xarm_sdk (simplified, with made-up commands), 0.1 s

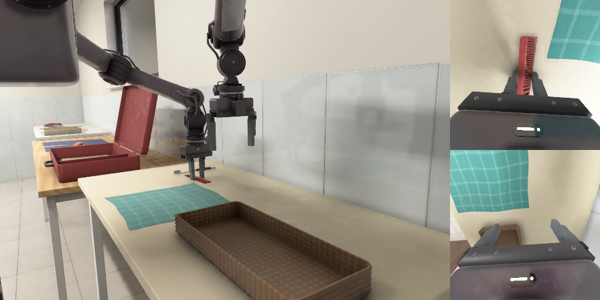R 501 -49 177, 0 0 -100, 100 1 0, 110. L 550 290 12, 0 0 -100, -100 -8 0, 29. Base. Camera 55 -784 302, 49 86 -16, 86 -50 -3
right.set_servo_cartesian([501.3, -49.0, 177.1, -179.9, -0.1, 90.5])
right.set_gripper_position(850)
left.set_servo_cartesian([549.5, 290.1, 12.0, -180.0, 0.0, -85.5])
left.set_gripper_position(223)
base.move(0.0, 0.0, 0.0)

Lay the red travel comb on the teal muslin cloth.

right.set_servo_cartesian([501.8, -49.1, 176.7, -179.9, -0.1, 90.5])
left.set_servo_cartesian([549.7, 290.6, 16.4, -180.0, -0.1, -85.5])
left.set_gripper_position(0)
base.move(0.1, 0.2, 0.0)
